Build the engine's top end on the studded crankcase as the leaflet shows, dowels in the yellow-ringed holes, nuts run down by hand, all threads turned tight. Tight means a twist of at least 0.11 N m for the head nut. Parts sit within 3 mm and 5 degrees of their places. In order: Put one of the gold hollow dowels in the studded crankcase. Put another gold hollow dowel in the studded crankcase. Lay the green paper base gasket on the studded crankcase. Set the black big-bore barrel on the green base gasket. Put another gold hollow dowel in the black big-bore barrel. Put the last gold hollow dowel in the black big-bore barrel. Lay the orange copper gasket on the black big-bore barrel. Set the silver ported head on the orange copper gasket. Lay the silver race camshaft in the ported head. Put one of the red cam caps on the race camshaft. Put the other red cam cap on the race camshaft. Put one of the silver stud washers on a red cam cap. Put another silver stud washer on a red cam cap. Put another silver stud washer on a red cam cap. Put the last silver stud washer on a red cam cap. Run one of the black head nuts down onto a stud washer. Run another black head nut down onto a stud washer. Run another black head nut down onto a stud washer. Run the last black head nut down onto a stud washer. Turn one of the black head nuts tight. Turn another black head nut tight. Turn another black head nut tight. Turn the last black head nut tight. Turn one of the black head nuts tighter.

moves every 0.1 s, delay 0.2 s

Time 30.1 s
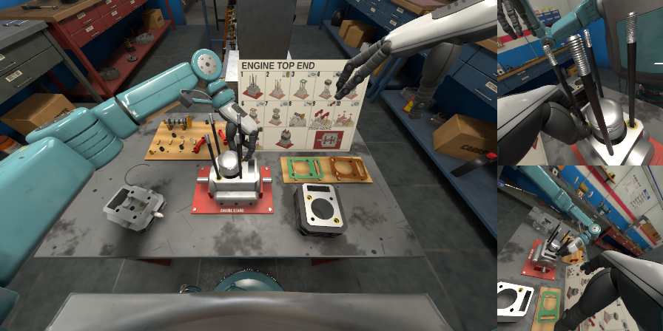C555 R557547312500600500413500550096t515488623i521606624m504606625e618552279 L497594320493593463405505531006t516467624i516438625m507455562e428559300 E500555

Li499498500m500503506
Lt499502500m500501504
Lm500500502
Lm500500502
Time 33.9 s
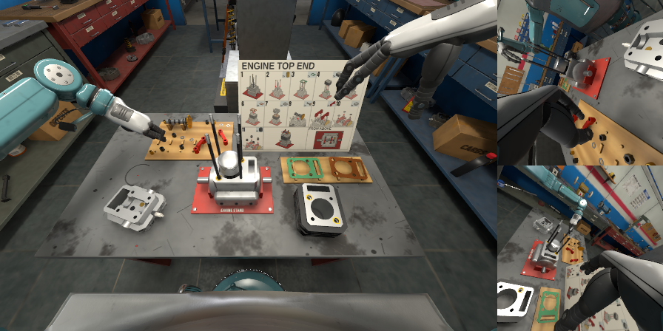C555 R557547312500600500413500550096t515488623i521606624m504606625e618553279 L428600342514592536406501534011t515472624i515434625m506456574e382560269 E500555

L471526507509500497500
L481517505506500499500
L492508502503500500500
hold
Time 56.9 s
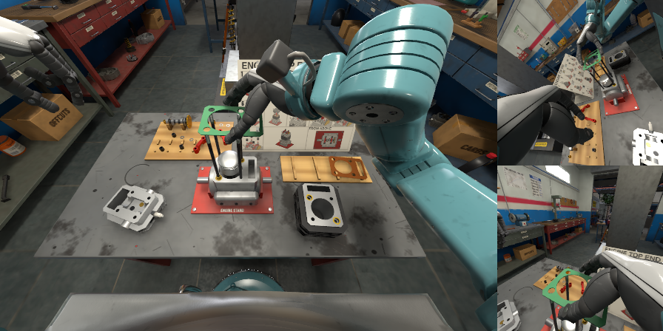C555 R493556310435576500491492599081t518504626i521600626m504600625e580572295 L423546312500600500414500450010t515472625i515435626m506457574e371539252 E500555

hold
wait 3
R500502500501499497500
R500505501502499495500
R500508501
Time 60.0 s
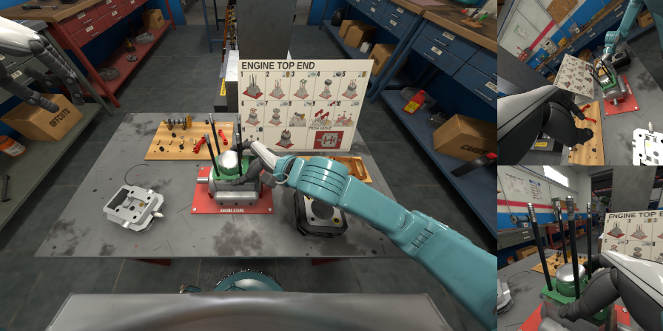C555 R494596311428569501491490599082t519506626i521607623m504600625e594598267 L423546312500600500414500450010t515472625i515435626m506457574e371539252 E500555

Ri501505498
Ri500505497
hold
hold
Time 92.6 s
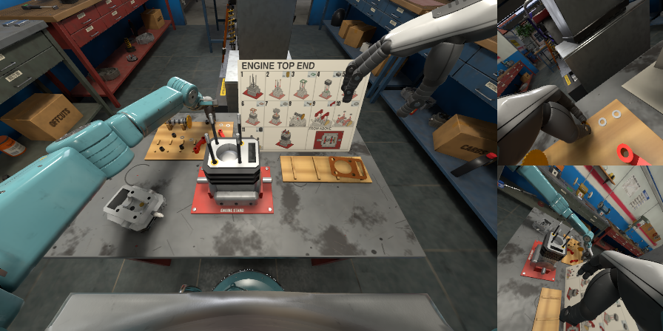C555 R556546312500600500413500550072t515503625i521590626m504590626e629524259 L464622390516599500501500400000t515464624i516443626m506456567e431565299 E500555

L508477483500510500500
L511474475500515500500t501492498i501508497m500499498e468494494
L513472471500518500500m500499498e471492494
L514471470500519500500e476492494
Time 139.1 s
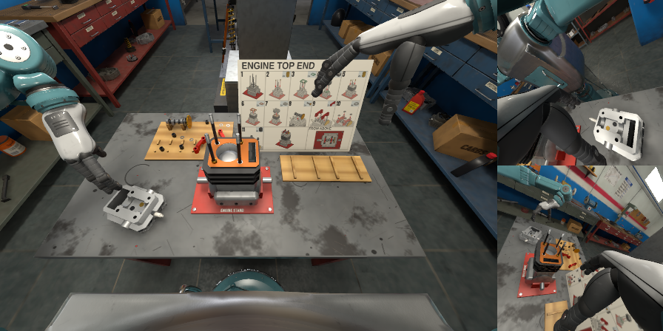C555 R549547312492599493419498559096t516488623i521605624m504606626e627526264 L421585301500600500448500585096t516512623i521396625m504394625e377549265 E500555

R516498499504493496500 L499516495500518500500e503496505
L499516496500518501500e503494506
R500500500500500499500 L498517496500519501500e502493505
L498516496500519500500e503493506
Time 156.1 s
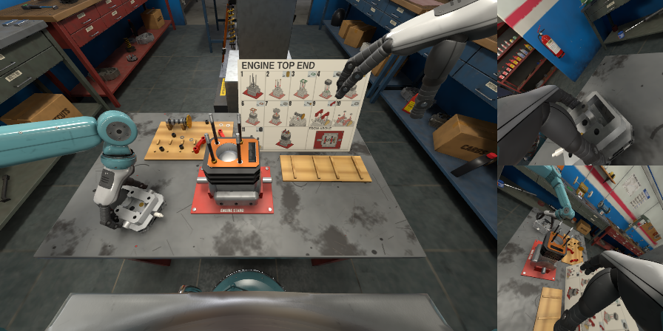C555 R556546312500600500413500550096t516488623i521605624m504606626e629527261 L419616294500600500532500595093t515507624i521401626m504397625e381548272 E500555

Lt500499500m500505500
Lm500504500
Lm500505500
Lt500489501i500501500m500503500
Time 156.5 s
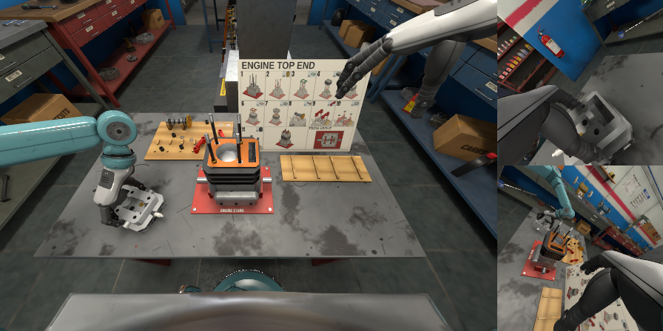C555 R556546312500600500413500550096t516488623i521605624m504606626e629527261 L419616294500600500532500595085t516503624i521401626m504404625e381548272 E500555

Lt500473500i500511502m500507500
Lt501460497i499520503m500512500
Lt502459496i499521502m500513499
Lt502458495i499521502m500514499
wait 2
L500497500
L500490500
L503483501500496499500
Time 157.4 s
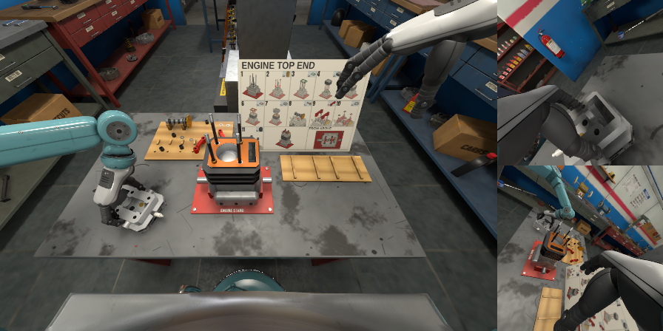C555 R556546312500600500413500550096t516488623i521605624m504606626e629527261 L419615294500600500532500595081t515500624i521403627m504405625e381548272 E500555

L508477502501489499500
L512477503501485500500t502459494i500519501m500514499
L513480502500483500500t502471489i500520492m500519497
L514480503500482500500t502474489i500525488m500528495
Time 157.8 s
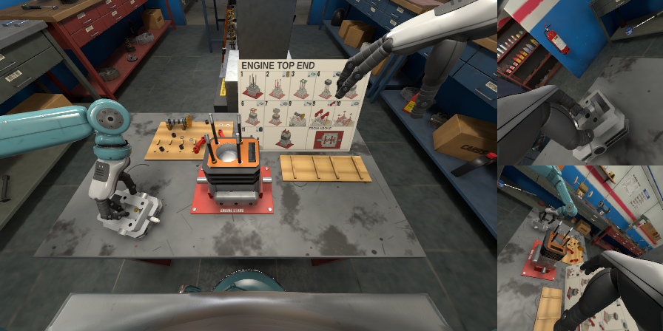C555 R556546312500600500413500550096t516488623i521605624m504606626e629527261 L421607295500600501519499598025t517463621i520426629m504418624e381545272 E500555

L513481503500482500500t498515506i501506498m500499502e500491500
L508489502500489500500t497519510i501501502m500495503
Lt498518509i501499502m500495503
Lt499503502i501506499
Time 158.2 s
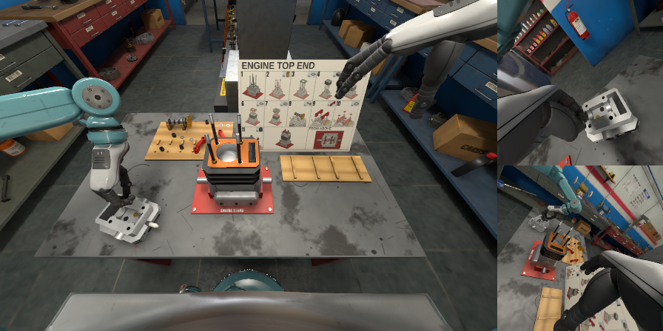C555 R556546312500600500413500550096t516488623i521605624m504606626e629527261 L426600296500600501496499600002t517454619i520440625m504433624e381543272 E500555

Lt500496500i500508499
L500500500t500495500i500506500m500505500
Lt500496500i500505500m500505500
Lt500497500i500504500m500505500
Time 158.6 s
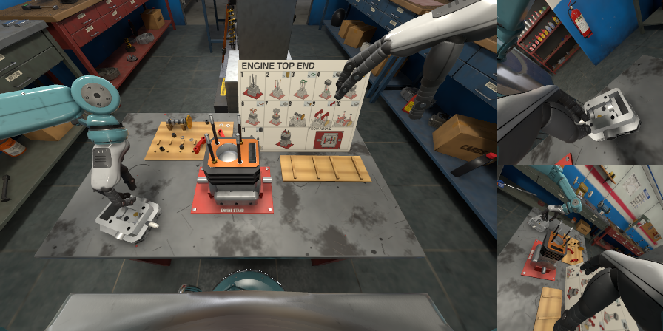C555 R556546312500600500413500550096t516488623i521605624m504606626e629527261 L427600296500600501496499600009t515463624i521445626m504433625e381543272 E500555

Lt500496500m500505500
Lt500507500i500490500m500501500
Lt500513500i501485500m500495500
Lt500519500i500481500m500488500
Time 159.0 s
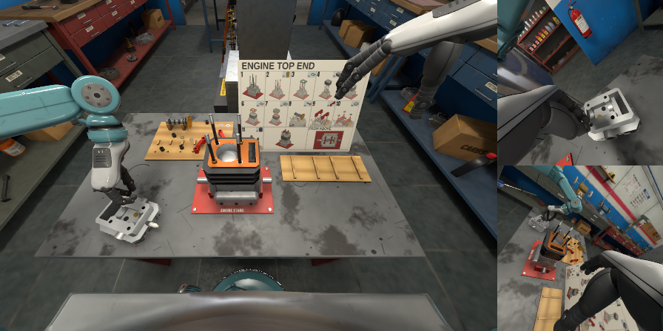C555 R556546312500600500413500550096t516488623i521605624m504606626e629527261 L427600296500600501496499600002t515461625i521448626m504439625e381543272 E500555

Lt500520500i500480500m500484500
Lt500520500i499480499m500483500
Lt500519500i500480499m500482500
Lt500519500i500481500m500481500
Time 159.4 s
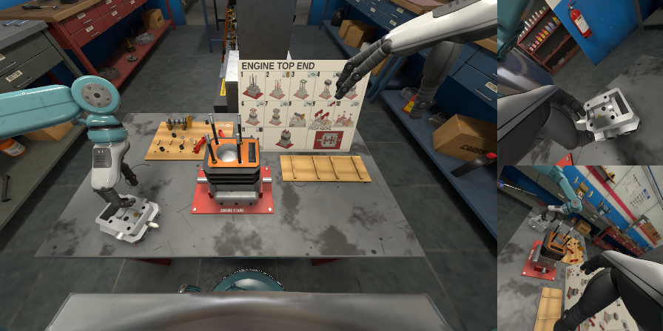C555 R556546312500600500413500550096t516488623i521605624m504606626e629527261 L427600296500600501496499600044t515483625i521424626m504423625e381543272 E500555

Lt500518500i500483500m500481500
Lt500518498i500483499m500482500
hold
hold
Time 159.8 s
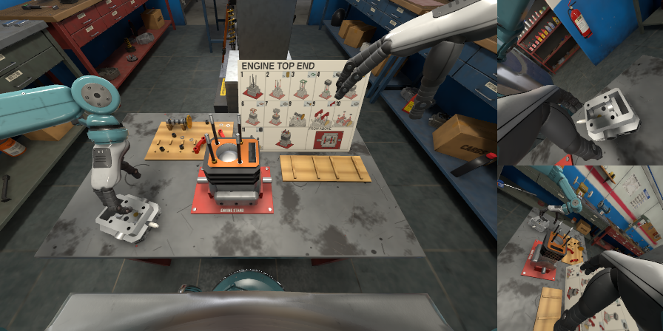C555 R556546312500600500413500550096t516488623i521605624m504606626e629527261 L427600296500600501496499600090t515506625i521400625m504400626e381543272 E500555

hold
hold
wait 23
L498501498500502500500
L492506492500508500500
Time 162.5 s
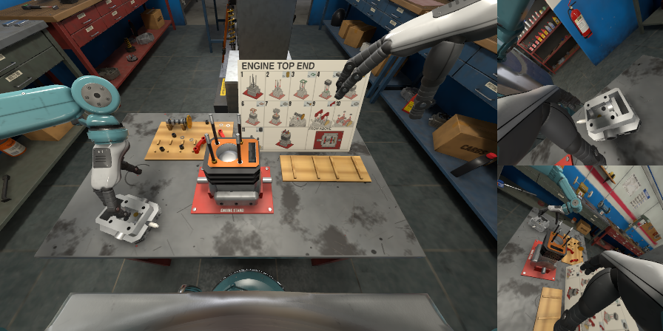C555 R556546312500600500413500550096t516488623i521605624m504606626e629527261 L427600296500600501496499600096t515512623i521394624m504394626e381543272 E500555

L487510487500513500500
L486511486499516500500
L485511486499516500500
L485510486499516500500
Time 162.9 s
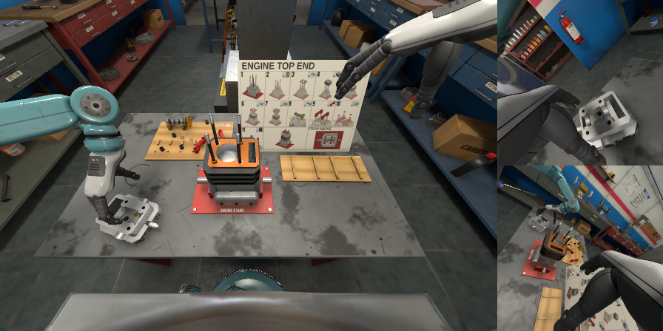C555 R556546312500600500413500550096t516488623i521605624m504606626e629527261 L422604292500600501513500599096t515512623i521394624m504394626e379544269 E500555

L488508488500513500500
L494505494500507500500
hold
hold
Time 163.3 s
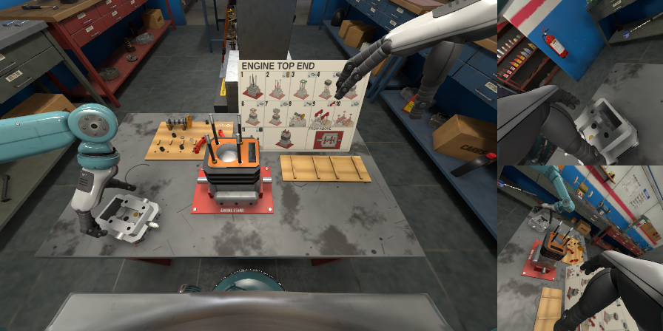C555 R556546312500600500413500550096t516488623i521605624m504606626e629527261 L417607287500600500530500595096t515512623i521394624m504394626e377545266 E500555

hold
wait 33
L500501500
L500509499
L500518499
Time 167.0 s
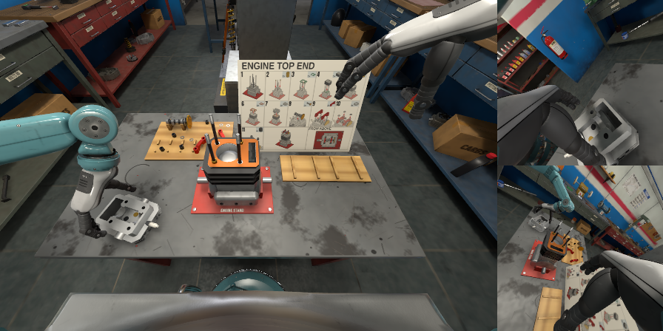C555 R556546312500600500413500550096t516488623i521605624m504606626e629527261 L417607287500600500530500595096t515512623i521394624m504394626e377545266 E500555

L500520500
L500517500
L500510500
hold
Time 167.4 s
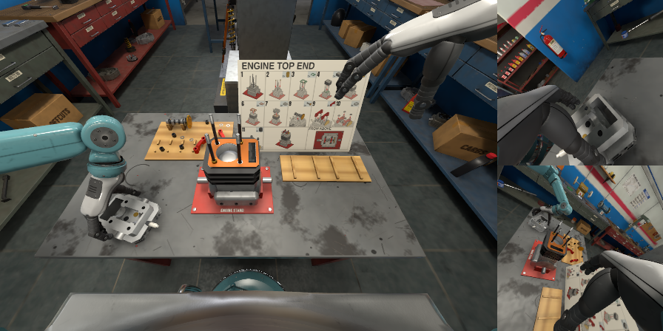C555 R556546312500600500413500550096t516488623i521605624m504606626e629527261 L417615287500600500530500595096t515512623i521394624m504394626e378548267 E500555

hold
L500500500
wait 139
Lt500498501i500502501
L500501500t500490501i500509501m500504499
L500502500i500508501m500504500
Li500506500m500505500
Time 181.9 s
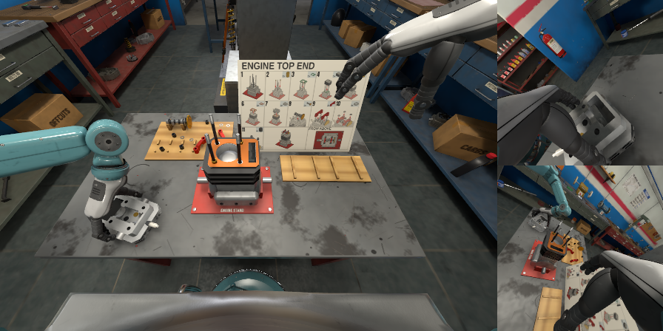C555 R556546312500600500413500550096t516488623i521605624m504606626e629527261 L417616287500600500530500595096t515511623i521395624m504394625e378548267 E500555

Lt500495500i500504500m500506500
Lt500500501i500505500
Li500505500m500505500
L500500500i499500500m500505500
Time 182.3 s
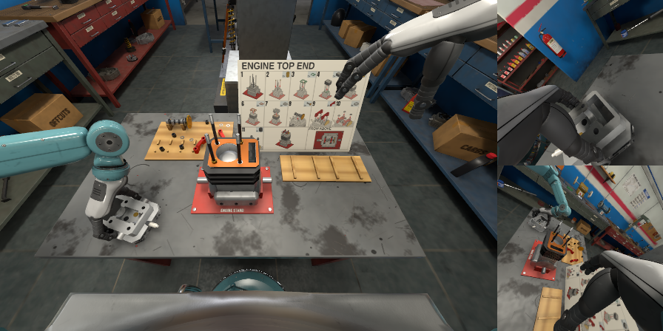C555 R556546312500600500413500550096t516488623i521605624m504606626e629527261 L417616287500600500530500595085t515503624i521404625m504401625e378549267 E500555

Lt499500500i500499500m500506500
Lt500501500i500502500m501500500
Lt500486502i500512501m500504500
Lt501471501i499521501m500509500
Lt502460498i499527499m500514499
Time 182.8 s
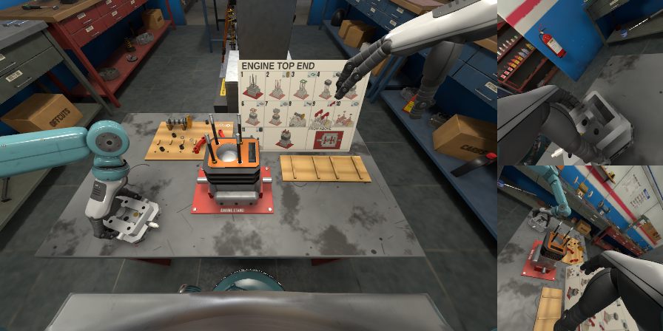C555 R556546312500600500413500550096t516488623i521605624m504606626e629527261 L417616287500600500530500595084t515504625i521405625m504405625e378549267 E500555

Li499527499
Li499528499m500514499
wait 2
L500497500
L500495500
L500493500
L500490500
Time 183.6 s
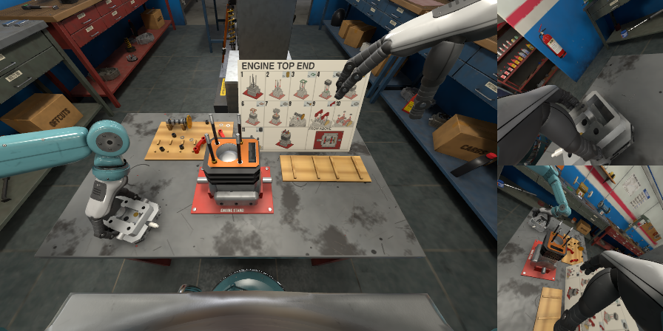C555 R556546312500600500413500550096t516488623i521605624m504606626e629527261 L417616287500600500531500595080t515501625i521406625m504406625e378549267 E500555

L500490500
L501491500
L501491500t500463498
Le500496500
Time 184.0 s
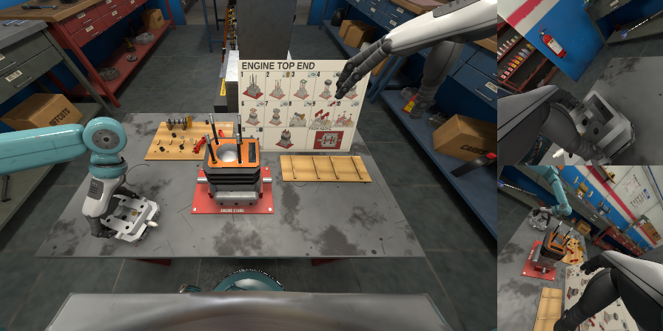C555 R556546312500600500413500550096t516488623i521605624m504606626e629527261 L417614287500600500530500595080t516501625i521406625m504406625e378548266 E500555

hold
hold
hold
L506488501500492500500
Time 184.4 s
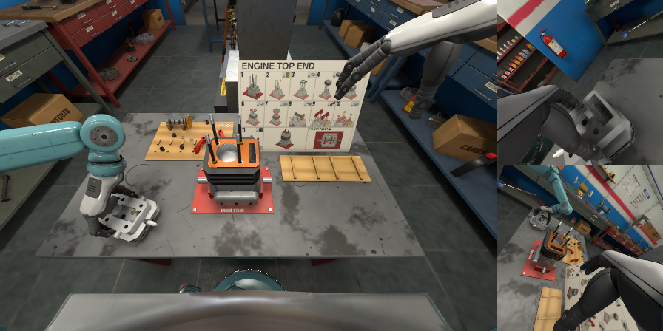C555 R556547312500600500413500550096t516488623i521605624m504606626e629527261 L417613287500600500530500595080t515501625i521406625m504406625e378547267 E500555

L512479503500484500500
L515476505501481500500
L515477505500481500500
L515476505500481500500e501492502
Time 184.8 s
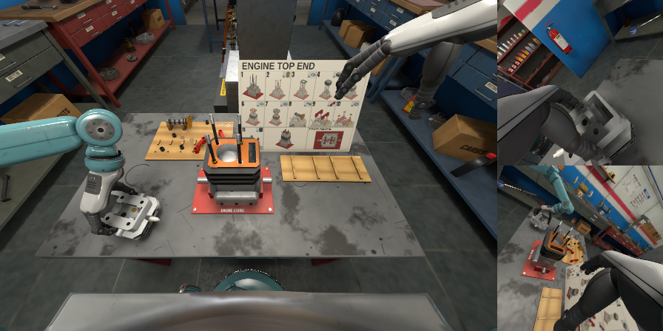C555 R556547312500600500413500550096t516488623i521605624m504606626e629527261 L421608288500600500516500599080t515501625i521406625m504406625e378546267 E500555

L515476504500481500500e500490501
L515477504500481499500e499491499
L514477504500481499500e499493499
L514477505500481500500e499493499
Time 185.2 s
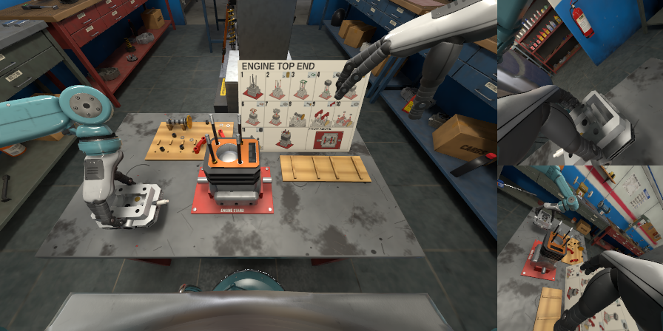C555 R556547312500600500413500550096t516488623i521605624m504606626e629527261 L427599290499600500487500599080t515501625i521406625m504406625e378542268 E500555

L514477505500481500500e499493498
L515476505500481499500e499493498
L515477504500481499500e499493498
L515477504500481500500e499494498
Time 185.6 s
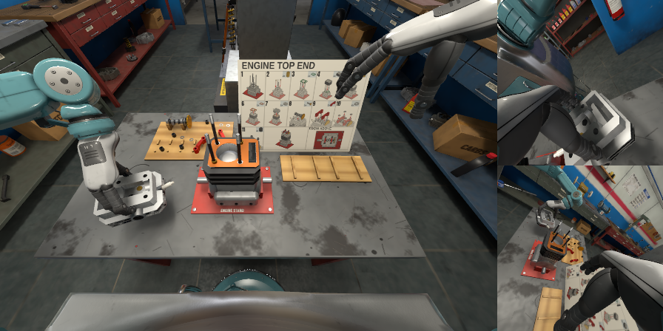C555 R556546312500600500413500550096t516488623i521605624m504606626e629527261 L432591292499600500462500593080t515501625i521406625m504406625e378540267 E500555

L514476504500481500500e499492497
L514477504500481500500t499463498i500527499m501514499e498492496
L515477505501481499500e499492497
L515477504500482499500e499491497
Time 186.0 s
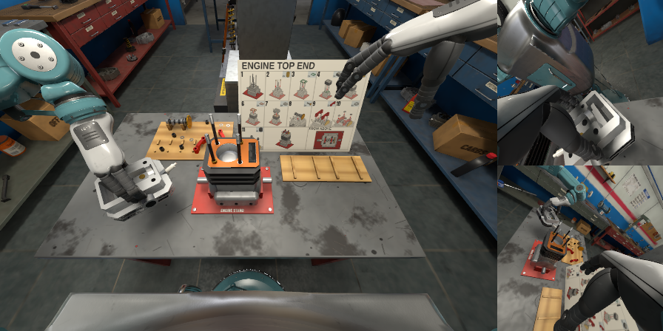C555 R556546312500600500413500550096t516488623i521605624m504606626e629527261 L439582294499600499437500578080t515501625i521406625m504406625e377537266 E500555

L514476504500481500500
L515477504500481500500
L515477505500481499500t502464498
L515477505500481499500
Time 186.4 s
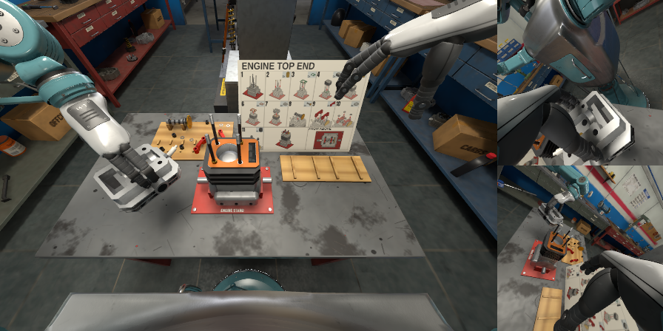C555 R556547312500600500413500550096t516488623i521605624m504606626e629527261 L446572296499600499416500554080t513501625i522406625m505405625e377533265 E500555

L514476504501481500500
L514476504501481500500t503463498
L515476504500481500500
L515477505500481500500
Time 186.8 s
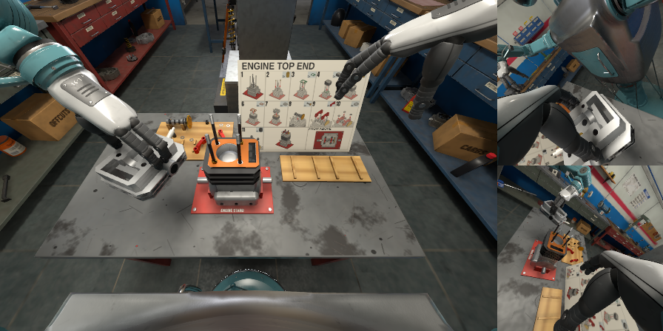C555 R556547312500600500413500550096t516488623i521605624m504606626e629527261 L452563298499600500404500528080t513501625i522406625m505406625e377530264 E500555

L514477504500482499500e503486499
L514476504501481499500
L515476504501481500500
L515477505500481500500t503463498
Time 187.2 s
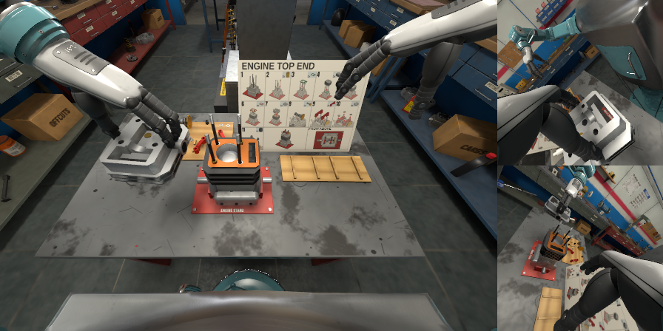C555 R556547312500600500413500550096t516488623i521605624m504606626e629527261 L457555300500600499400500503080t514501625i522406625m505406625e378526265 E500555

L514478505500481500500
L514481504500481499500
L515484504500481499500
L515489504500481500500e509482502
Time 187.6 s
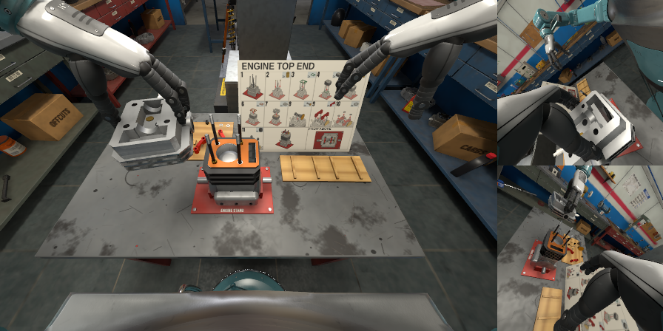C555 R556547312500600500413500550096t516488623i521605624m504606626e629527261 L464546303500600499404500471080t515501625i522406625m505406625e381518266 E500555

L515492504501481500500e509482501
L514495504501481500500e510483502
L514496504500481500500e513483505
L514496504500481500500e514482505
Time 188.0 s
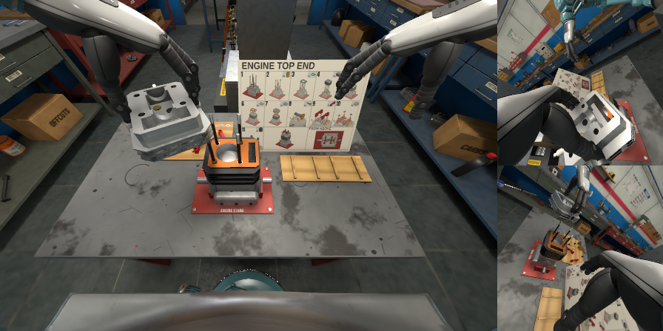C555 R556546312500600500413500550096t516488623i521605624m504606626e629527261 L470542304500600499414500448080t515501625i522406625m504406625e384512267 E500555

L515497504500481500500e516481505
L515496505501481500500e518480505
L514496505501481500500e520479504
L514497504500481500500e521479504
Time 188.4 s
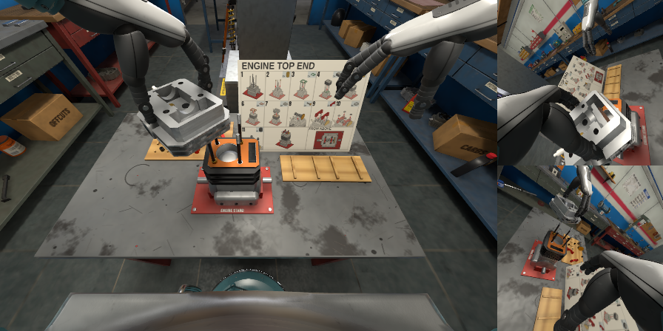C555 R556546312500600500413500550096t516488623i521605624m504606626e629527261 L477542306500600499435499424080t515501625i522406625m504406625e392503270 E500555

L515498504500481500500e524480505
L515499504500481500500e527480505
L515499504501481500500
L514500504501481500500
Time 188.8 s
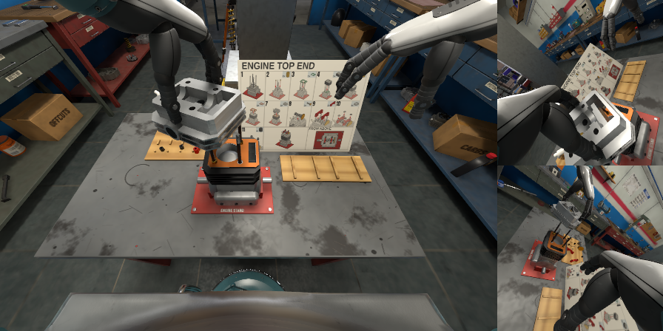C555 R556546312500600500413500550096t516488623i521605624m504606626e629527261 L483542308500600499456499410080t515501625i522406625m504406625e400496272 E500555

L514500504500481500500
L514500504500481500500
L514500504500482500500
L509499502501489500500
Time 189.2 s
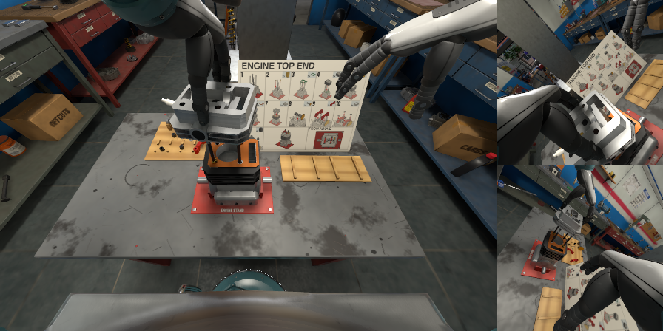C555 R556546312500600500413500550096t516488623i521605624m504606626e629527261 L490544311500600499487499401080t515501625i522406625m504406625e415488274 E500555

hold
hold
hold
hold
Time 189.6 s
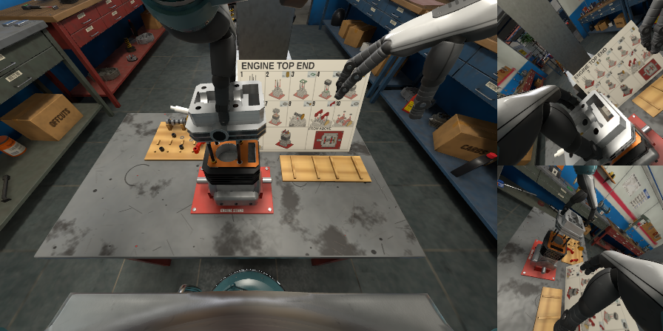C555 R556546312500600500413500550096t516488623i521605624m504606626e629527261 L493545312500600500501500400080t515501625i522406625m504406625e420486275 E500555

hold
hold
L500501500500500503500
L501505501500500505500
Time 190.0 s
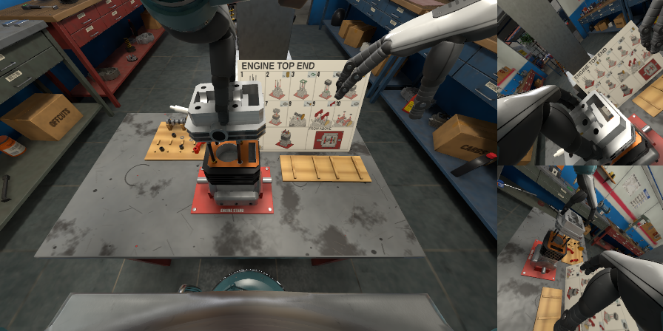C555 R556546312500600500413500550096t516488623i521605624m504606626e629527261 L493545312500600500501500400080t515501625i522406625m504406625e420486275 E500555

L501506501e508498501
L500503500e503499500
L500502499e502500500
L500502499e502500500
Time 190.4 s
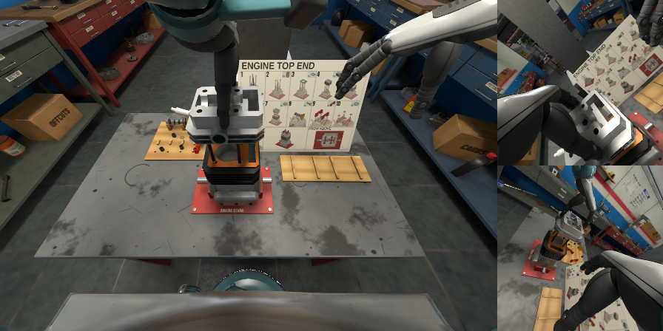C555 R556546312500600500413500550096t516488623i521605624m504606626e629527261 L493547312496600500501500400080t515501625i522406625m504406625e423486276 E500555

hold
hold
hold
hold
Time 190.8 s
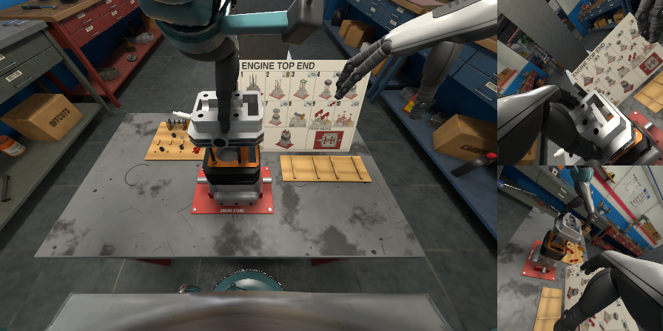C555 R556546312500600500413500550096t516488623i521605624m504606626e629527261 L493549312496600500501500400080t515501625i522406625m505406625e423486276 E500555

L500497499500500501500
hold
hold
L500508499
L500519499
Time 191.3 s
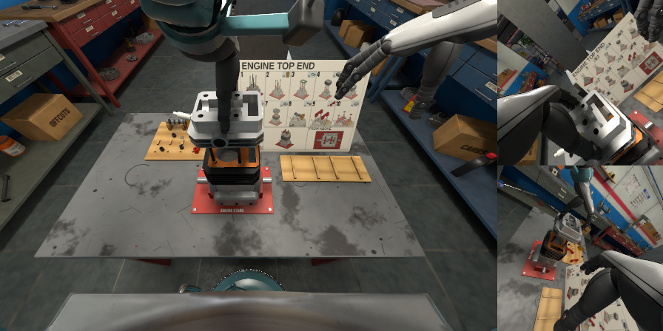C555 R556546312500600500413500550096t516488623i521605624m504606626e629527261 L492549312495600500500500400080t515501625i522406625m505406625e423486276 E500555

L500525499
L500525499
L500524499
L500522499e506506507
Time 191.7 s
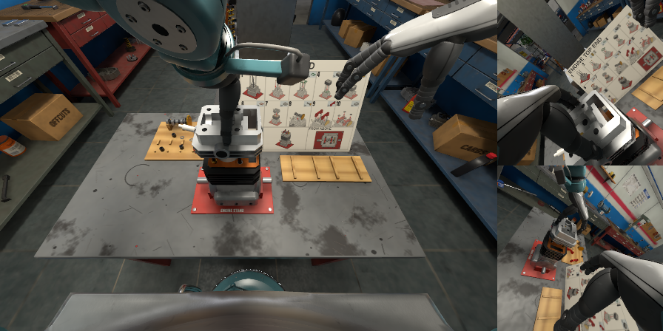C555 R556547312500600500413500550096t516488623i521605624m504606626e629527261 L492558312495600501500501400080t515501625i522406625m505406625e424488279 E500555

L500515499e505504505
L500508499e503502503
L500504499e502502502
L499505499e501502502
